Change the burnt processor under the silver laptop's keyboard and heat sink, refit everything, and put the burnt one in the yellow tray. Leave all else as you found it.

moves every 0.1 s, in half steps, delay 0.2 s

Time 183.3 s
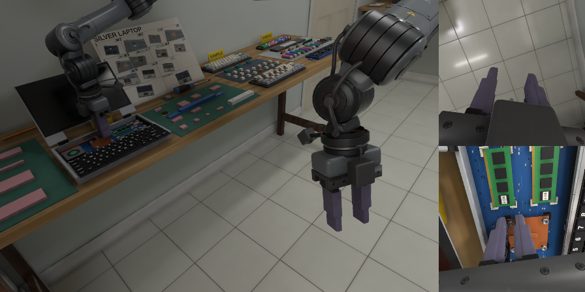C534 R400610439500600500582500443013e429521502 L550600330509595470404500473041e602520393

R500500500500392500500
R500500502500392500500
R500500500500392500500
R500500500500394500500
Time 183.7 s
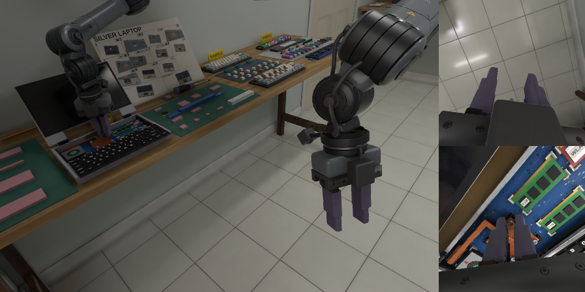C534 R400610439500600500598500522013e428518502 L550600330509595470404500473041e602520393

R500500500500394500500
R498500500500392500500
R498500500500392500500
R500500500500394500500
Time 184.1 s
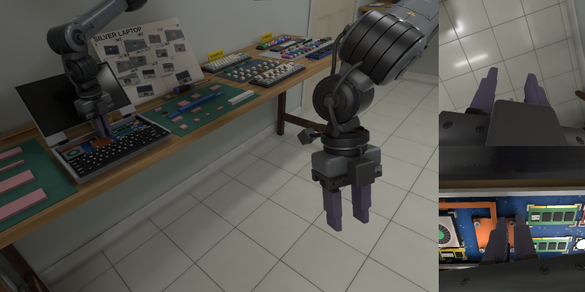C534 R400610439500600500550500587013e427515501 L550600330509595470404500473041e602520393

R500500500500392500500
R500500500500392500500e497476496
R500500498500394500500
R500498500500394500500
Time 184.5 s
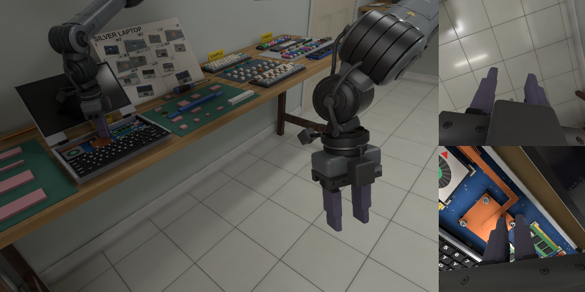C534 R400610439500600500469500595013e427512500 L550600330509595470404500473041e602520393

R502500500500392500500
R500500500500392500500
R500500500500394500500
R500500500500392500500
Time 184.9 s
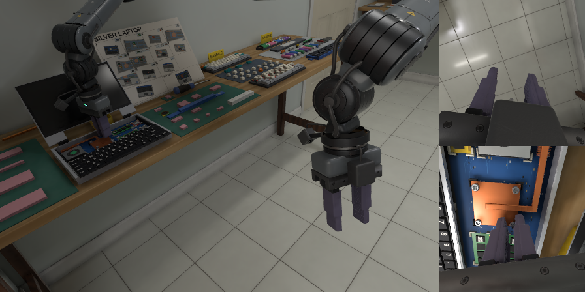C534 R400610439500600500409500542013e426507499 L550600330509595470404500473041e602520393

R500500500500392500500
R500500500500394498500
R500500500500398498500
R500502500500422500500
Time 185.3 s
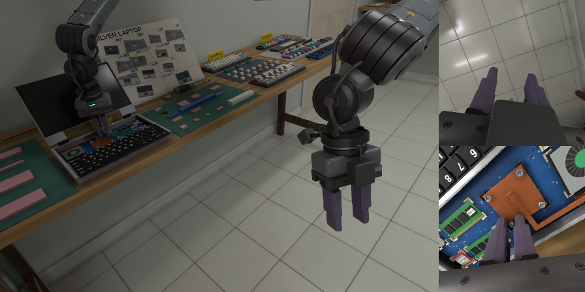C534 R400610439500600500408500461013e426503497 L550600330509595470404500473041e602520393

R500506500500452500500
R500506500500476500500
R500502500
hold
